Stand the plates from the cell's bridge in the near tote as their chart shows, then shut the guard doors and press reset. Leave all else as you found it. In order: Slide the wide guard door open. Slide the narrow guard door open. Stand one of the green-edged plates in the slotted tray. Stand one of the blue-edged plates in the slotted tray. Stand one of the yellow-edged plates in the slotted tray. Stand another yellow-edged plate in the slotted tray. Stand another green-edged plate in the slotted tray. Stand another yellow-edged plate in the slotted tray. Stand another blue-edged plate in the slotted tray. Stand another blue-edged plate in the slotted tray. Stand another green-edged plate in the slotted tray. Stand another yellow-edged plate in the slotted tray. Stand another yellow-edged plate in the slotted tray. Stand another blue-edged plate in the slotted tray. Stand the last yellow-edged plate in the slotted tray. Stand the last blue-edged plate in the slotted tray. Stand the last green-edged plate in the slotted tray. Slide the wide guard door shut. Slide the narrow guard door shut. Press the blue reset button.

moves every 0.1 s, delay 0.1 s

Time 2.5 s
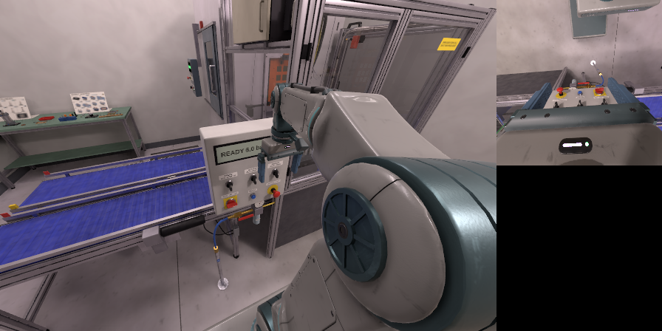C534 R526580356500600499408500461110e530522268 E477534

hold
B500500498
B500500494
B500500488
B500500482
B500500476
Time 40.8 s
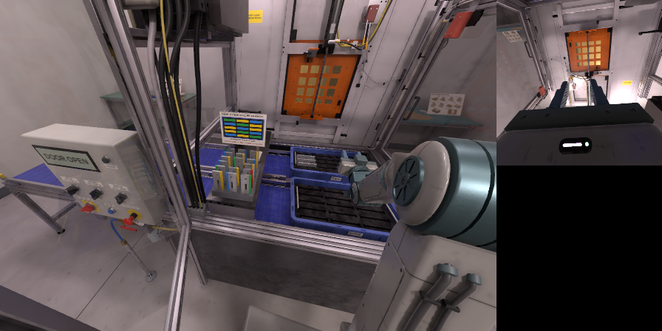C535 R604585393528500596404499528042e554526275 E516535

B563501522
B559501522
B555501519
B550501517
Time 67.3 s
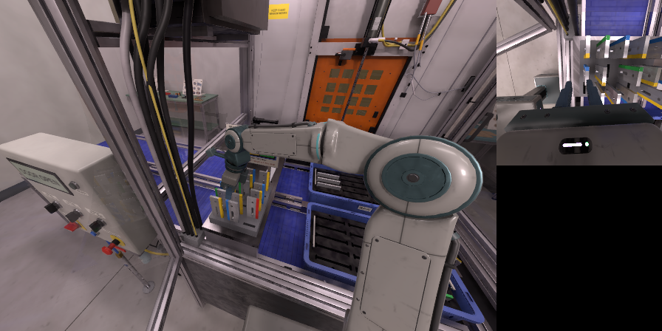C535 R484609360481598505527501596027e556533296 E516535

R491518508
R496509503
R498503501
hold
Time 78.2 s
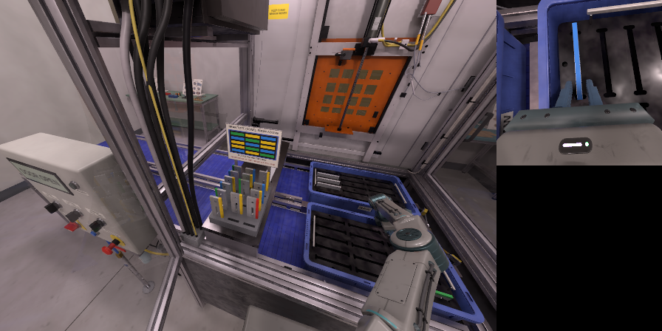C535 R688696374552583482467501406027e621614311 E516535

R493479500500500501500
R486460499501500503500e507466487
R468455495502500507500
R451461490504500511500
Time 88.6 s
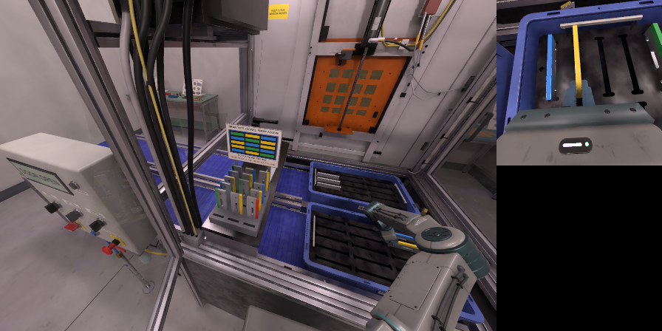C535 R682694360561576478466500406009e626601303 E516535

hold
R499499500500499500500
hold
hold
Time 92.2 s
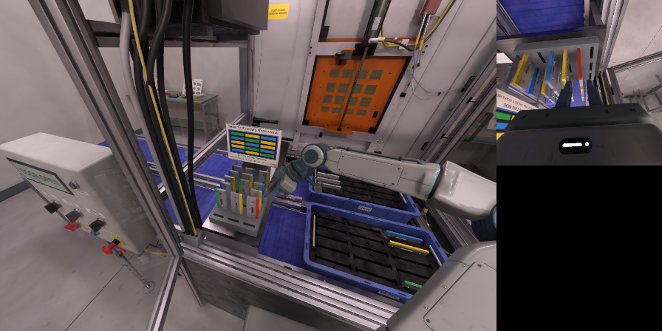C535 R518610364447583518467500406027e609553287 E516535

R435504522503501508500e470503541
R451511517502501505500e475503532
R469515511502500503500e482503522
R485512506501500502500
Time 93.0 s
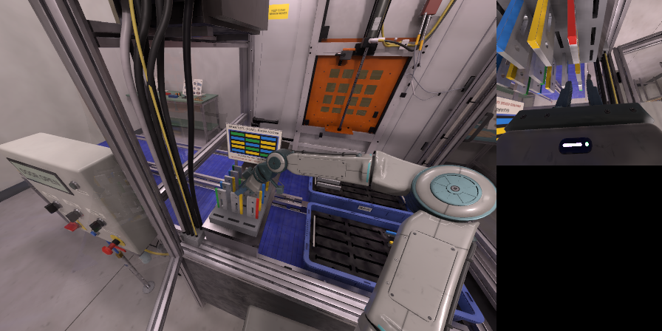C535 R491616373439576521467499406027e594555306 E516535

hold
hold
R500511500
R500522501
R500527501
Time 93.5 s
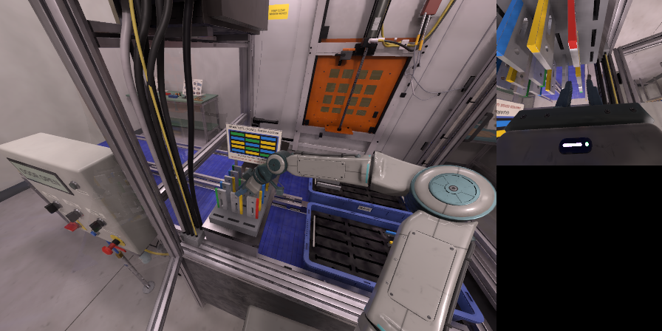C535 R491621373439576521467499406027e594556307 E516535

R500523500
R500514499
R500504500501500500473
hold
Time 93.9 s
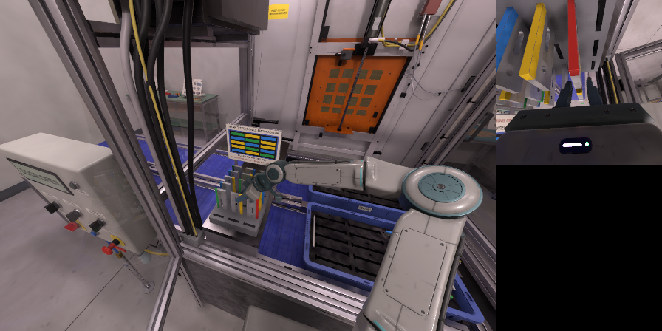C535 R491627373438576521467499406027e594557309 E516535

hold
R500500500
R500498500
R500488500
R500475500
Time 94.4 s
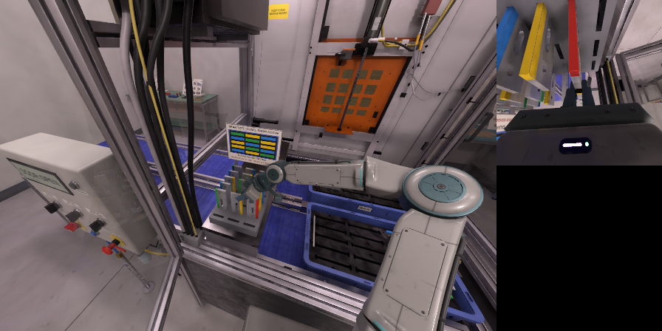C535 R491627373439576522467500406009e594557309 E516535

R501465500
R500463497
R496475482500500500500
R496490465e502485478
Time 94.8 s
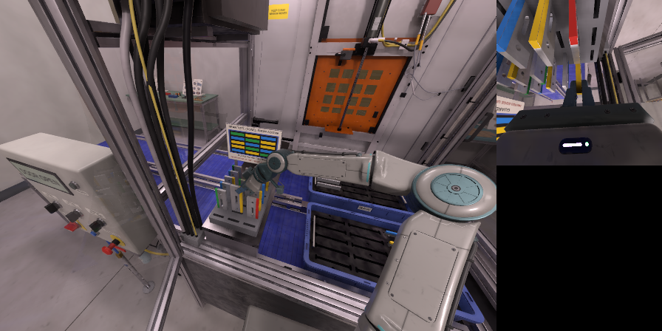C535 R491614373439576522467500406009e594553305 E516535

R517498461498500496500e512488470
R543499467497500491500e522492464
R563499473495500488500
R571501476495500487500
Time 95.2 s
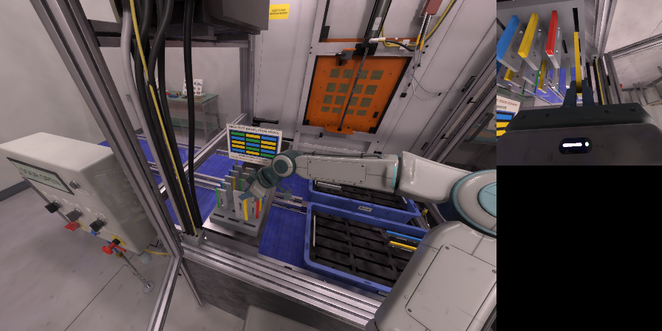C535 R499612359444580520466500406009e598548292 E516535

R574506482494500486500
R575512487494500485500
R576518493494500484500
R576522496494500483500e508502484
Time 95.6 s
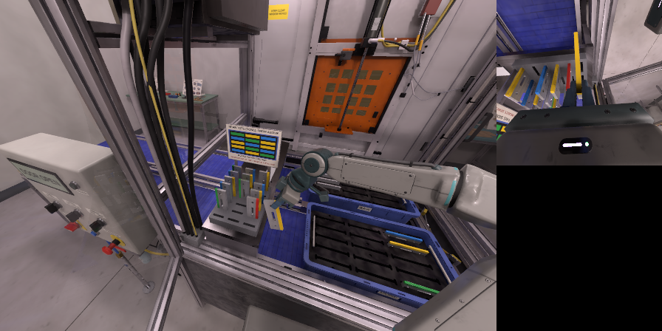C535 R528614351461591514466500406009e607547277 E516535

R576523497493500482500e505502489
R576523497493500482500e503501491
R575523497494500482500e502500494
R576523497494500482500
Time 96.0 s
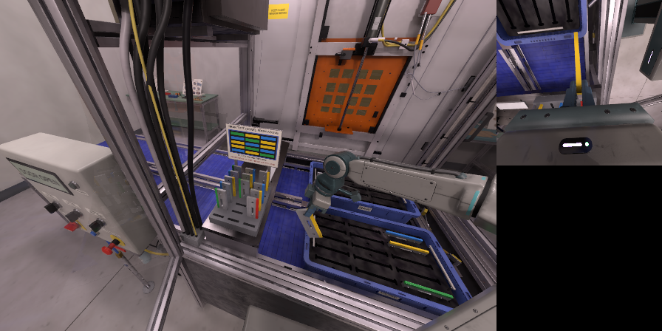C535 R560624349485599505467500406009e610548270 E516535

R576524498494500482500
R575525498494500482500
R574526498494500482500e504507509
R573528498493500482500e507511513
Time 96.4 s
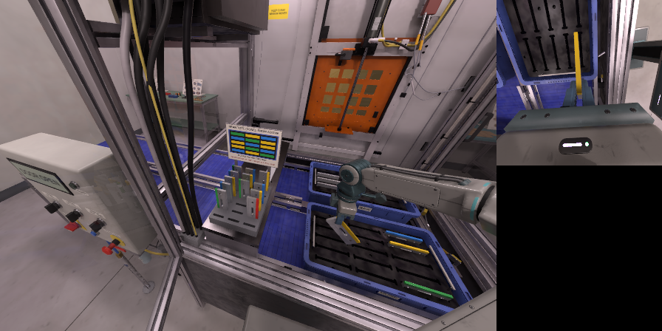C535 R590634348510599497467500406009e611548270 E516535

R572530499493500482500e508514517
R571531500493500481500e509516520
R570532500494500481500e510520522
R569534500494500481500e511524523
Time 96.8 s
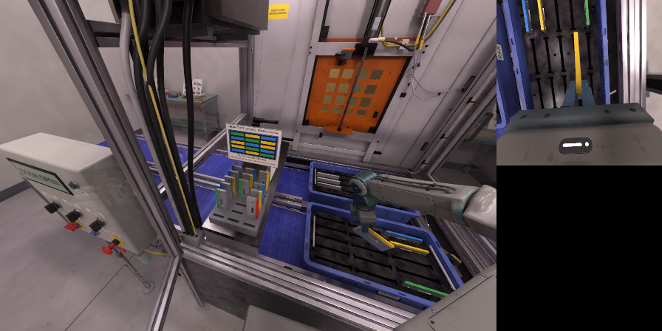C535 R620647347534593488467500406009e614554277 E516535

R568535500494500481500e512529525
R567535501494500481500e512533526
R567535502493499481500e512537527
R565536501493499482500e511540527
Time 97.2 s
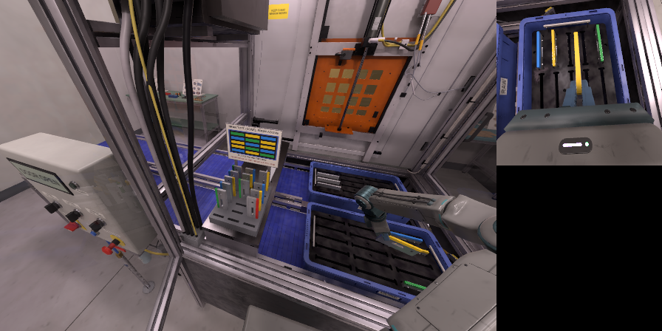C535 R648661348556580480466500406009e619566286 E516535

R559539501494500483500e511545526
R549542501496500486500
R531539500497499491500
R515531499
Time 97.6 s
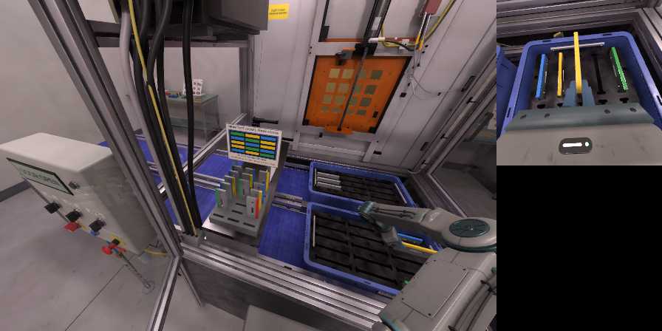C535 R673678348572564474466500406009e624584296 E516535

R505518499
R502508499
R500502500500500499500
hold
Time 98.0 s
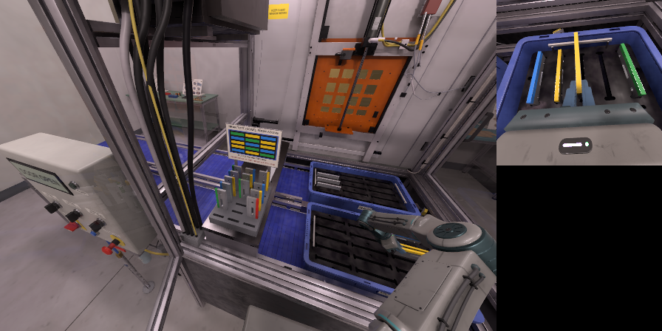C535 R677687348574561474467500406009e625591299 E516535

R500500500
hold
hold
R500499500500500499500
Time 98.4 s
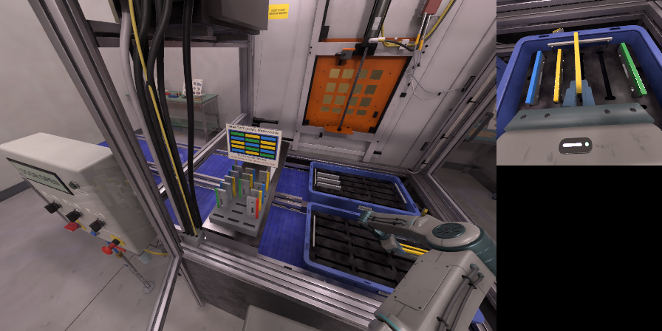C535 R677688348575561474467500406009e625591300 E516535

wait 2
R498500497
R497501494499501500500
R498504495e503504497
R499507498
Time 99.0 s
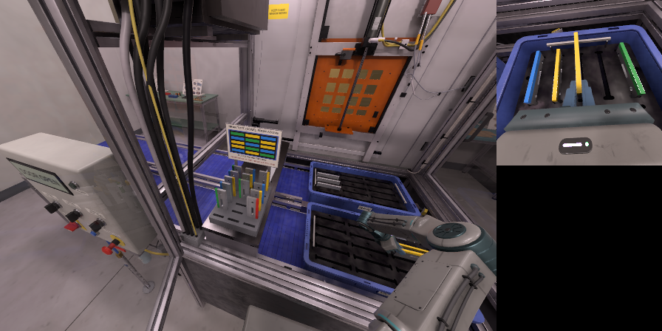C535 R676688346575561473466500406009e625591299 E516535

R498507500500500499500
R496505501
R497506501500500500500
R500508500501500503500
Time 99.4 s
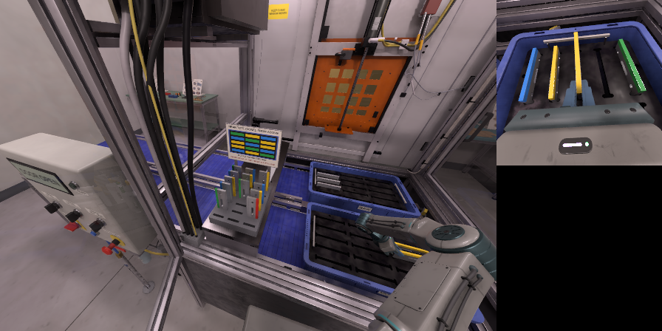C535 R675691346575560473466500406009e626594300 E516535

R502511500502500505500
R501513499502500505500
R501509499
hold
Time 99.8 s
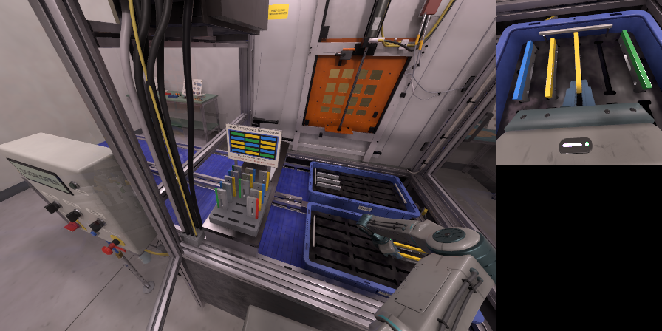C535 R675696346570566474466500406009e627596298 E516535

hold
hold
R500500500500500500518
hold
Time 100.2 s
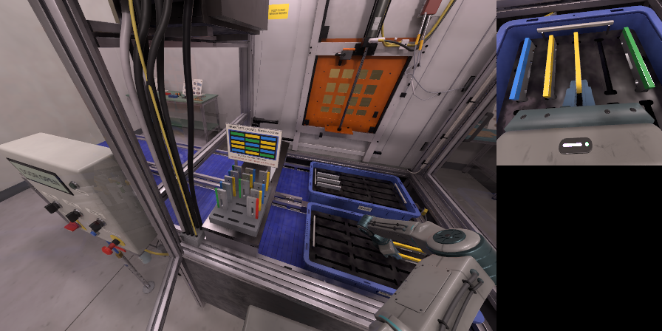C535 R676696346571566474466500406009e627596298 E516535

hold
hold
R497489500501501500500
R491469501502502500500e497477493
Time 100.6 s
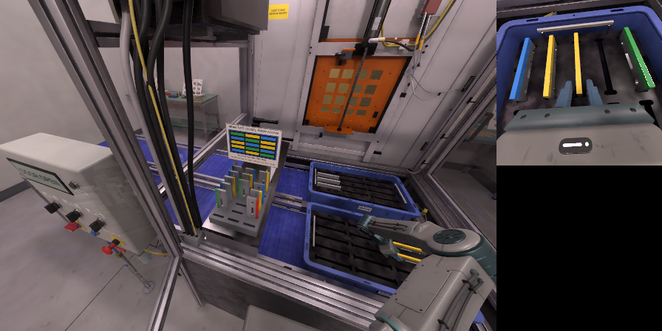C535 R676696346570566474466500406027e627596298 E516535

R478455502507508501500e495466489
R460455502513517503500e493465489
R448459502519524504500e491466490
R442463503521528504500e490468490
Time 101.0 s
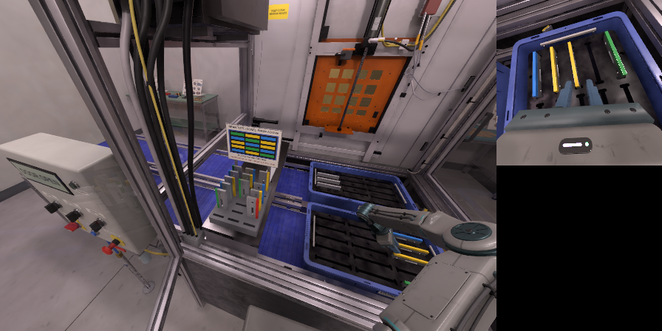C535 R664679347564571473451511414027e625584295 E516535

R440464503522529504500e489469489
R440464503522529504500e488469488
R439464504521529504500e487469488
R438465504520529504500e485470489
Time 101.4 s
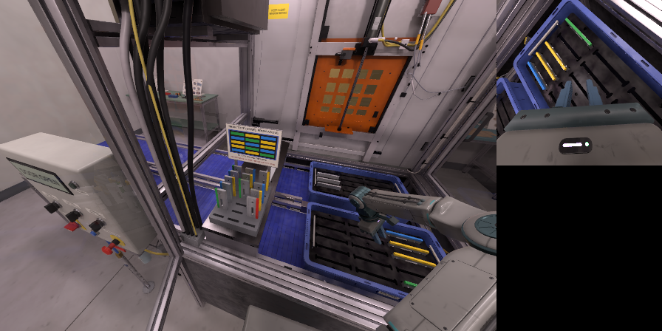C535 R639663348549583474421531447027e620570290 E516535

R438466505519530504500e483472490
R438466505518530505500e481473492
R437467506516530505500e480474494
R436468506515531505500e479476496
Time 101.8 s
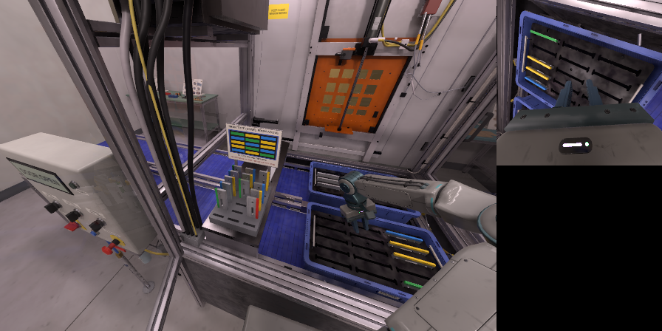C535 R613648350535592480406534494027e613557286 E516535

R435469507513531506500e477477497
R435470507512532507500e476478498
R434471507510532508500e475480499
R434471507509532508500e475481500
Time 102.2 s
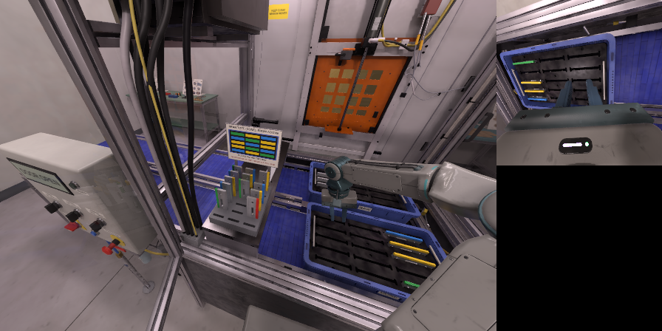C535 R587635353519597485412524542027e603547284 E516535

R433471508508532508500e474482500
R433472508507532509500e473483499
R433473509507532510500e472484499
R432474510507531509500e471485499
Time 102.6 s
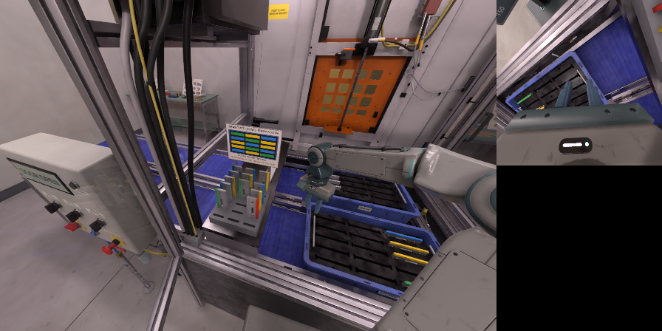C535 R559623356503600491438509578027e592539284 E516535

R432477512506530509500e471488503
R431481514505528509500e471491508
R432485517503526509500e472495513
R431488518502524509500e473499519
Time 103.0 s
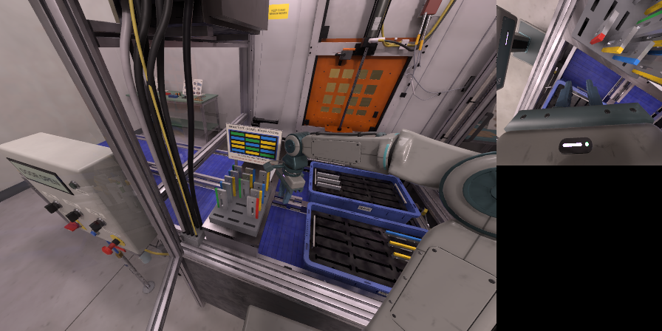C535 R531615361489599500476497597027e579534285 E516535

R431492520501521508500e474504525
R432496522501519508500e474508531
R432500523500518508500e473512534
R433502523499517508500e470514535
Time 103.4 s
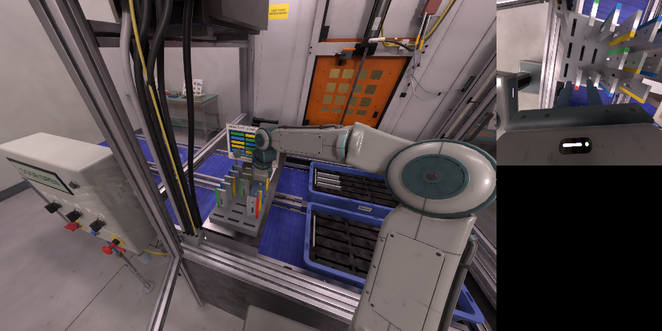C535 R502612369479598505506496600027e568535296 E516535

R434503523499516507500e467517533
R435504524500515507500e465518531
R445509520500512506500e469518526
R462515514500507503500e477515520
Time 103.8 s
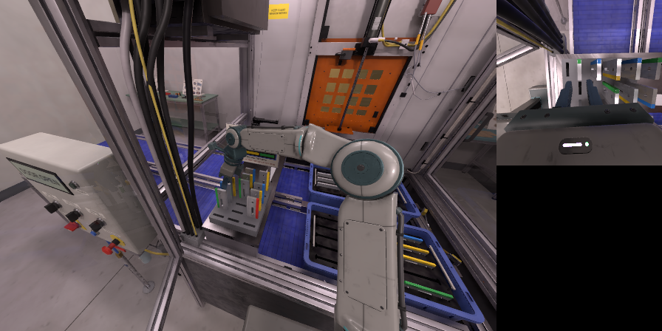C535 R473614379471595509530500595027e552544312 E516535

R480515508501503502500
R491509504501501501500
R497504502
hold
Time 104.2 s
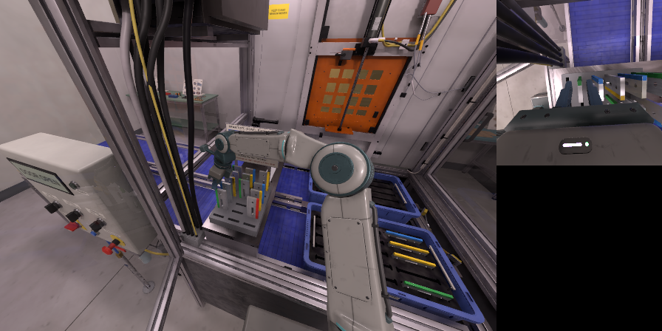C535 R467618381470595510533500594027e548547316 E516535

hold
hold
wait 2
R500511499
R500522499500500501500
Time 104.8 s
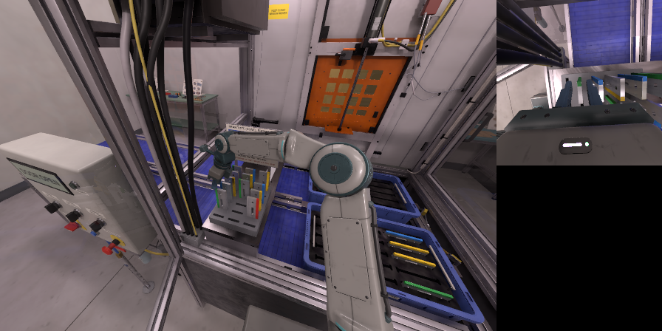C535 R467619382470595510533500594027e548547316 E516535

R500527500
R501523500
R501513499
R500504499500500500473
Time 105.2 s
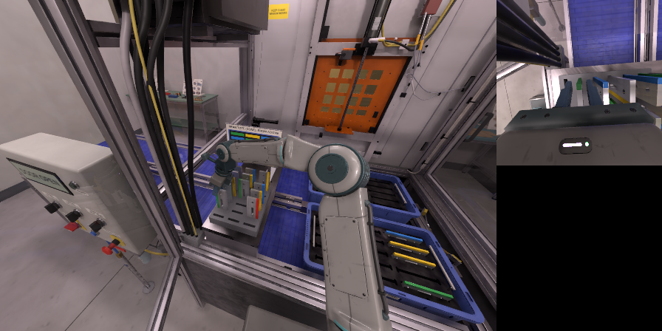C535 R467628381469594510533501594027e548549318 E516535

hold
R500500500
hold
R500498500
R501488500
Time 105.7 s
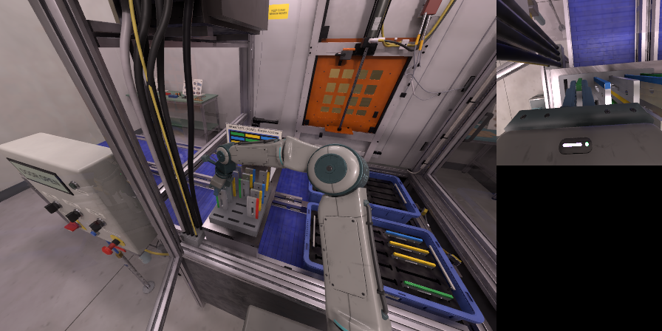C535 R467629381469595510533501594009e548549318 E516535

R501475500e503495495
R500465499e502493493
R501463497e502491489
R508475480e509482479
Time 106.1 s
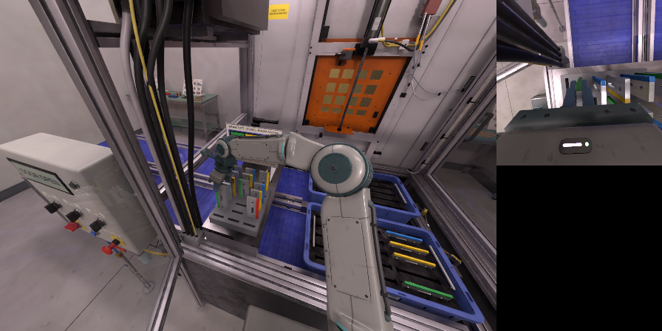C535 R467621381469595510533500594009e548547316 E516535

R519490463e518475467
R535497457e526471458
R549498462e530473454
R560498470e531477453
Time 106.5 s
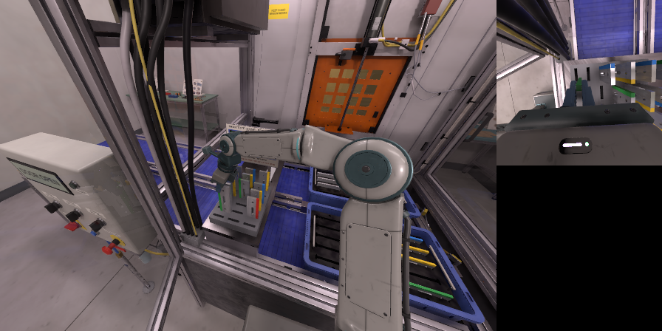C535 R475614369469594511533500594009e555537304 E516535

R565498475499500500500e529482452
R566498477e516482448
R565498477e497481445
R565498479499496498500e491485453
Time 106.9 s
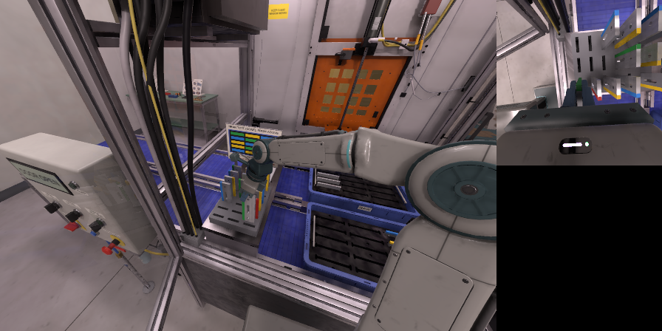C535 R500613358468594511533500594009e565529282 E516535

R567500483498491497500
R570505490496480494500
R572509497495470490500
R572512503494462487500e546519528
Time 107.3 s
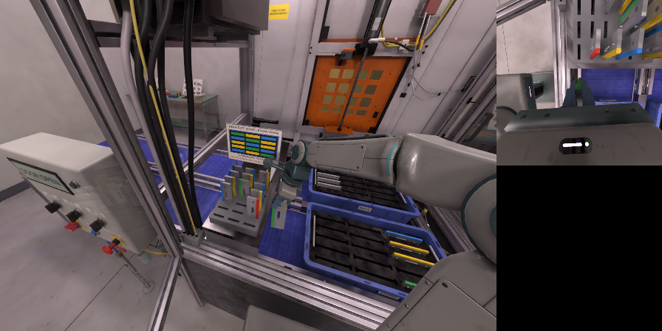C535 R528614351472596504520501598009e566525269 E516535

R571513507493458486500e544523532
R571514509493456485500e536524531
R570514510492456485500e529523527
R570514511491456487500e527524525
